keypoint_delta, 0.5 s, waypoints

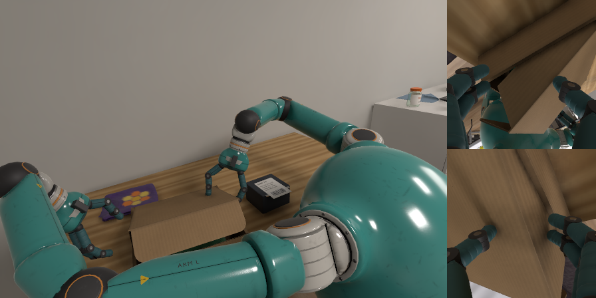R -43 429 651, -40 87 -28, 92 37 -16, 64, tips 0 -40 145, 12 41 147, -12 41 147. L -313 410 493, 44 85 30, 9 -38 92, 80, tips 0 49 146, 12 -47 146, -12 -48 146. Base. Camera 1362, -3 39 92, 100 9 0

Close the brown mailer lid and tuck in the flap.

R500500500505503499497499500t500501500i500500500m500500499 L513465494475514503487505490t500500500i500500500m500499500 B500500500
